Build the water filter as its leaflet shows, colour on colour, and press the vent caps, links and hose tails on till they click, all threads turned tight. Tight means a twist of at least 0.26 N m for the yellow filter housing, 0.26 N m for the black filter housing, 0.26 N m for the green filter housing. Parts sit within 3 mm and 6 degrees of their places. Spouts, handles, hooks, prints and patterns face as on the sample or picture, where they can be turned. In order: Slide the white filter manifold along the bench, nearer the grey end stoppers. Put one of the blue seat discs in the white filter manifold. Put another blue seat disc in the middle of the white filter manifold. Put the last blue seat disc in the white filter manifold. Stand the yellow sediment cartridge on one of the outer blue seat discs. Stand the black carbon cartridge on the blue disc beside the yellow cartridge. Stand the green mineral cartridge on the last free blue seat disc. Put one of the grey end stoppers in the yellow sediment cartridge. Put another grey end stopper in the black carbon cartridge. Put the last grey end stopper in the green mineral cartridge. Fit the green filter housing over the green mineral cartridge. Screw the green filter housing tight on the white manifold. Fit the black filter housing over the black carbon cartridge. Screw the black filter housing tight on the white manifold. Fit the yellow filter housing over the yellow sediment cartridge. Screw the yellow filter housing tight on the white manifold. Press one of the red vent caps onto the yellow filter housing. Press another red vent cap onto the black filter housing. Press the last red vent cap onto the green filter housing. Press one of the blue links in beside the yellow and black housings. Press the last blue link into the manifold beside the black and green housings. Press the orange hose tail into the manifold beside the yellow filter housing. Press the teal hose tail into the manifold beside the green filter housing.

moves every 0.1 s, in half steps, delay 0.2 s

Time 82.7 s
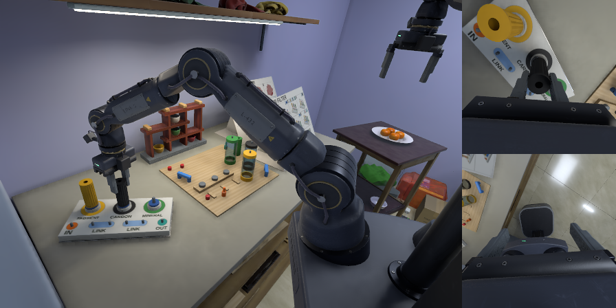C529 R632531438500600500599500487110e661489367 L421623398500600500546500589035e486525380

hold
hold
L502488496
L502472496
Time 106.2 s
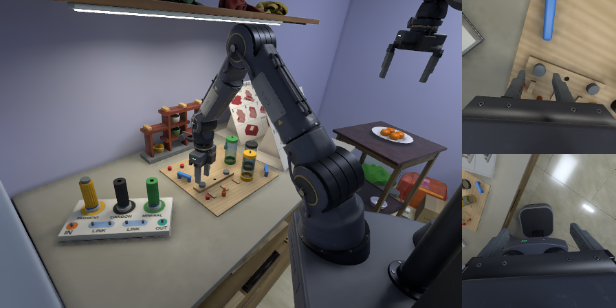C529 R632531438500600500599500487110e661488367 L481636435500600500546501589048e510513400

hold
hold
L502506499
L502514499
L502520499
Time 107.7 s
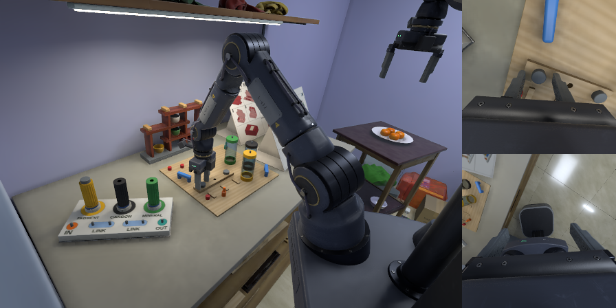C529 R632531438500600500599500487110e661488367 L481643435500600500546500589048e508518403

hold
hold
hold
hold
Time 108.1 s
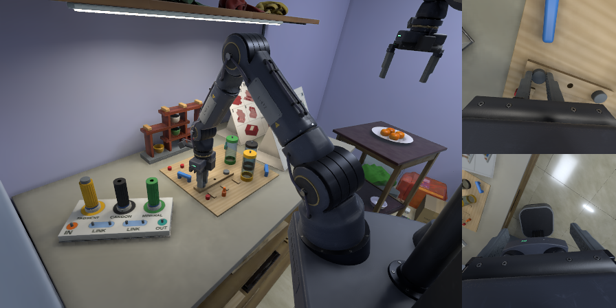C529 R632531438500600500599500487110e661488367 L481643435500600500546500589024e508518403

L502488496
L502472496
L501454497
L498438497
L485430489
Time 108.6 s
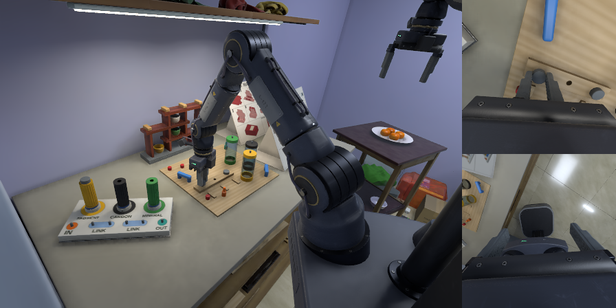C529 R632531438500600500599500487110e661488367 L481639435500600500546500589024e508516402

L468426478
L444430463
L423432451
L406436441
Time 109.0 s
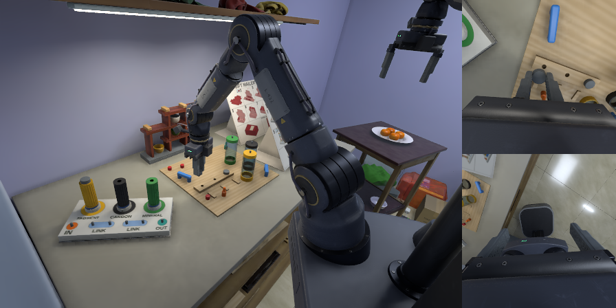C529 R632531438500600500599500487110e661488367 L476625432500600500546500589024e511509394

L402442438
L400450435
L397454435
L400460435
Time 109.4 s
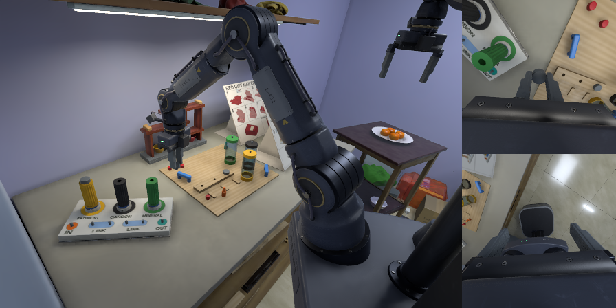C529 R632531438500600500599500487110e661489367 L457613421501600500546500589024e507505385

L397464435
L405476439501500502500
L415488447
L433502456
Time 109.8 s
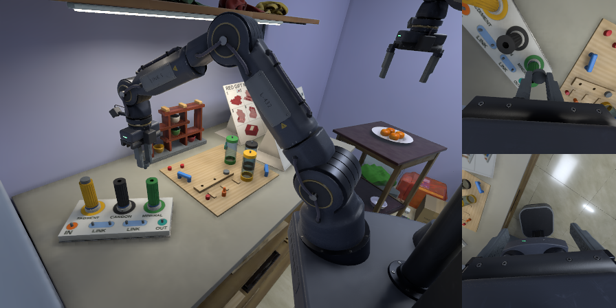C529 R632531438500600500599500487110e661489367 L435605407501600500546500589024e500509381

L450516466
L469524480
L485524489
L497516495
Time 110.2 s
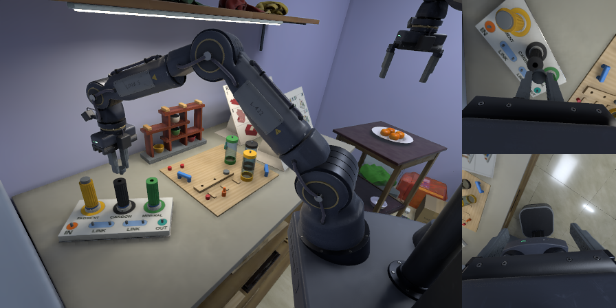C529 R632531438500600500599500487110e661489367 L422607399501600500546500589024e492517380

L501506497
hold
hold
hold
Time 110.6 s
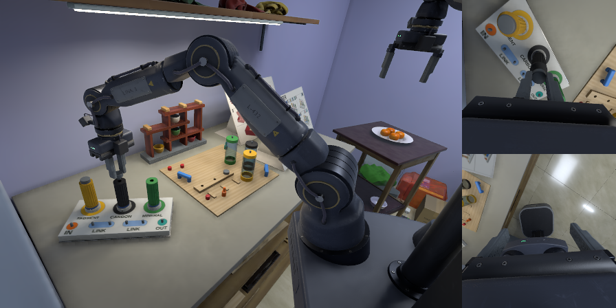C529 R632531438500600500599500487110e661489367 L421610399500600500546500589024e490520380

L502502496
L502506496
L501512497
L502514499
L502522499
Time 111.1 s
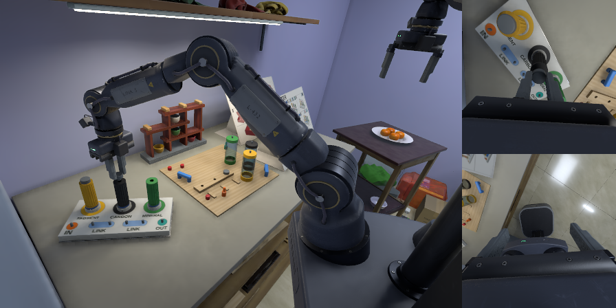C529 R632531438500600500599500487110e661489367 L420611398500600500546500589024e490520380

L502528499
L502528499
L502522499
L503516498
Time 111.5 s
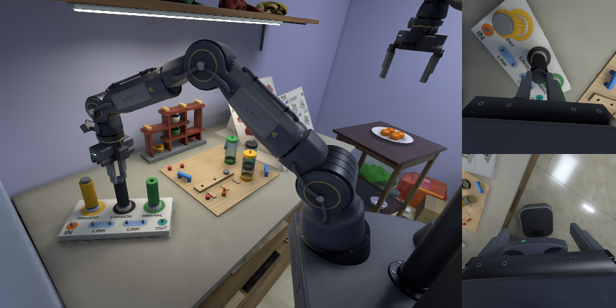C529 R633531438500600500599500487110e661488367 L420615399500600500546500589024e489522381

L503510498
L503506498
L503502498
L503500498
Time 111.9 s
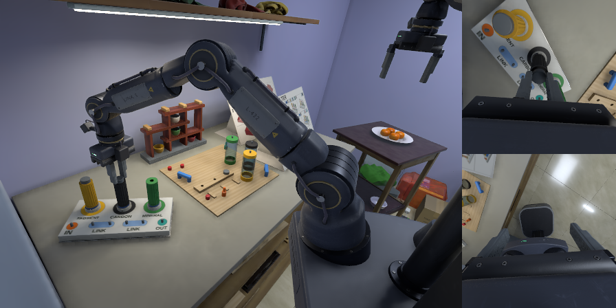C529 R632531438500600500599500487110e661489367 L420615399500600500546500589024e489522381

hold
hold
L503500498499500498525
hold
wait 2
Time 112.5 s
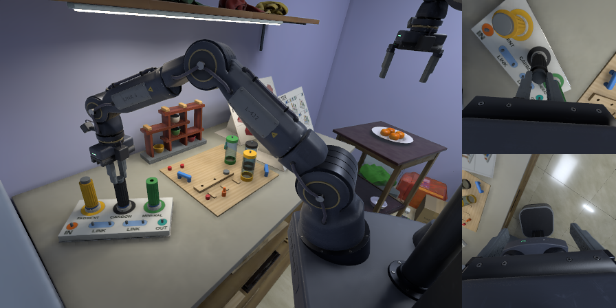C529 R632531438500600500599500487110e661489367 L420614399500600500546500589024e489522381

L501498497
hold
L503488498
L506474501
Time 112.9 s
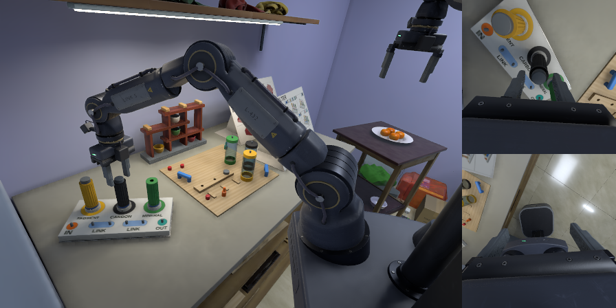C529 R632531438500600500599500487110e661489367 L420615398501600500546500589049e489522381

L515462507501502502500
L528462517
L551472533500502500500
L575486553
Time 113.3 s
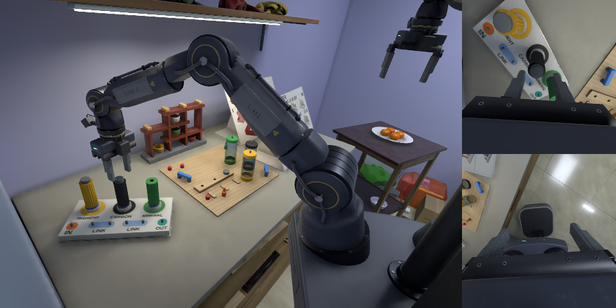C529 R632531438500600500599500487110e661489367 L422610400500600500547500588049e491519380

L594502567500504500500
L602516571500504500500
L606526573500504500500
L606530573500504500500
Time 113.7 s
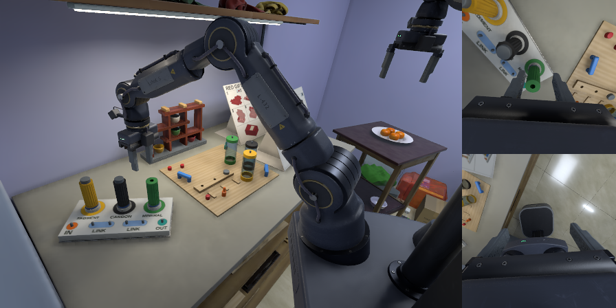C529 R632531438500600500599500487110e661489367 L441609414500600500549500587049e501509383

L607536575
L603538573500504500500
L606542573
L605542571502504499500
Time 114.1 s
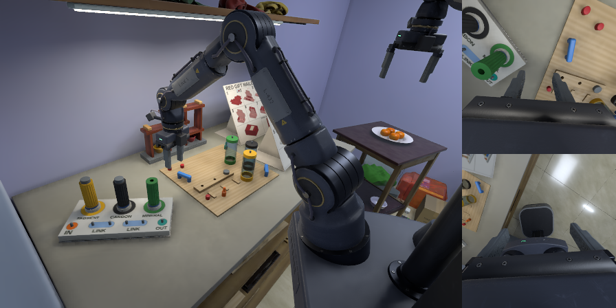C529 R632531438500600500599500487110e661489367 L460615427500600499551501586049e507507388

L603542570502504499500
L603542573500504500500
L597540567500504500500
L589540563
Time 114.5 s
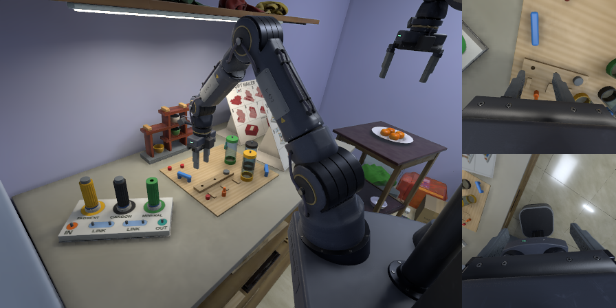C529 R632531438500600500599500487110e661488367 L484626445500600499554501584049e515510400

L577536552502502499500
L560530541
L545524530500502500500
L530520519
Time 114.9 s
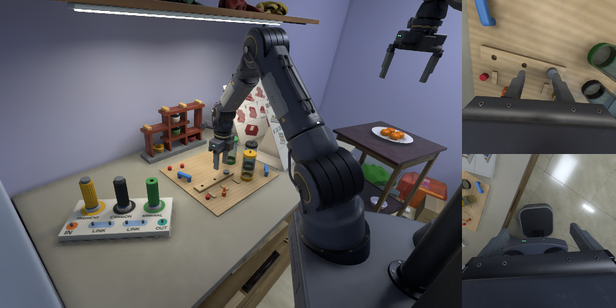C529 R632531438500600500599500487110e661488367 L499633455500600500555500584049e520514408

L517512510
hold
hold
hold
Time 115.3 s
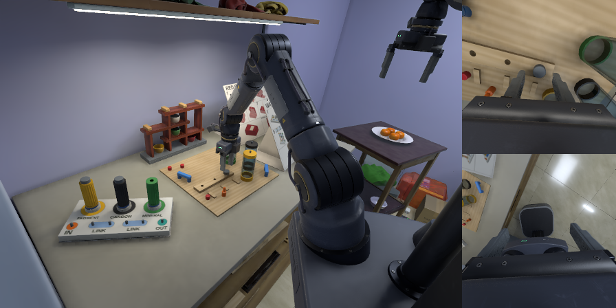C529 R632531438500600500599500487110e661488367 L504637460500600499555501583049e523518413

L502506496
L503514498503500501500
L503522498
L502524499
L501520497
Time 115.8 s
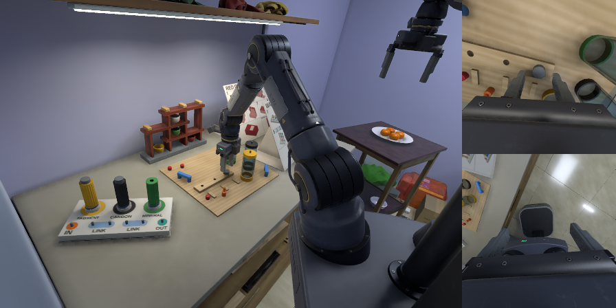C529 R632531438500600500599500487110e661488367 L504639459500600500556500583049e523519414

L501512497
hold
hold
L502498499
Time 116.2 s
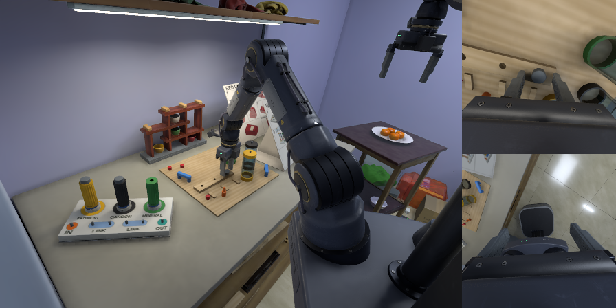C529 R632531438500600500599500487110e661488367 L504643459500600500556500583049e522521415

hold
L502498499500502500467
hold
L501498497500500500500
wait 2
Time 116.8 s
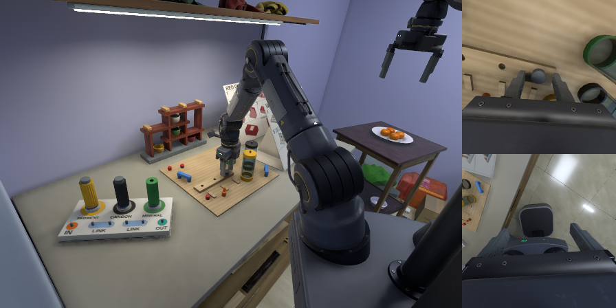C529 R632531438500600500599500487110e661488367 L504643460500600500556500583046e522521415

hold
L502494499
L502480499
L502464499
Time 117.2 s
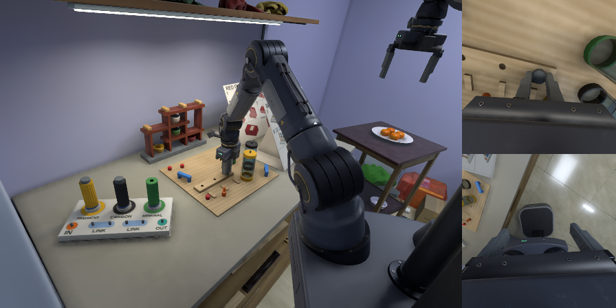C529 R632531438500600500599500487110e661488367 L504643459500600500556500583024e522521415

L501456497
L498456494e496474476
L485458481e488476472
L467460467
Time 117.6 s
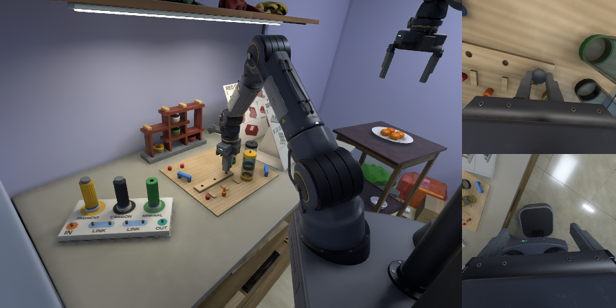C529 R632531438500600500599500487110e661488367 L504637459500600500556500583024e523518413

L448458448
L432450433
L423448419
L415446415
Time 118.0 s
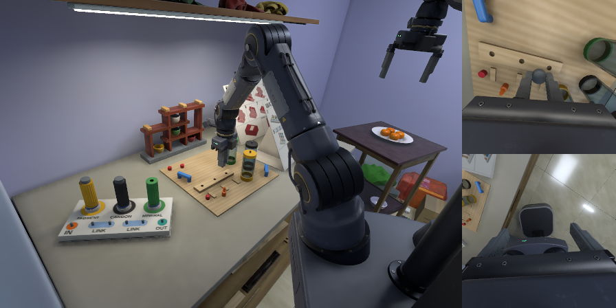C529 R632531438500600500599500487110e661489367 L498629453500600501556500583024e519511405

L414446413
L414448413
L415452415
L412452414
